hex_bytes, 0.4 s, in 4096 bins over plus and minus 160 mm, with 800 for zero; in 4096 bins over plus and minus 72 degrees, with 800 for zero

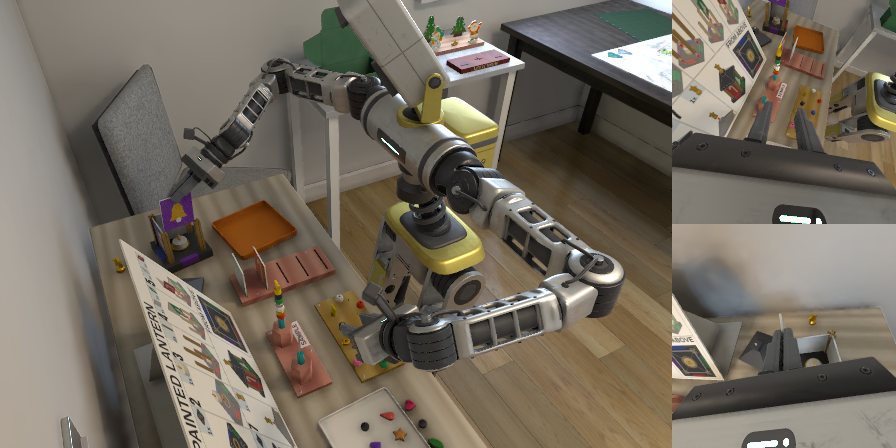R -399 791 1065, -68 51 -53, -62 0 79, 2. L 25 741 620, -48 58 66, 81 0 59, 32. Base. Camera 1003, -1 64 77, 100 1 0

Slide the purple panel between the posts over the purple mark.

7C9803801800800800FFF800800800800800800B65800800800
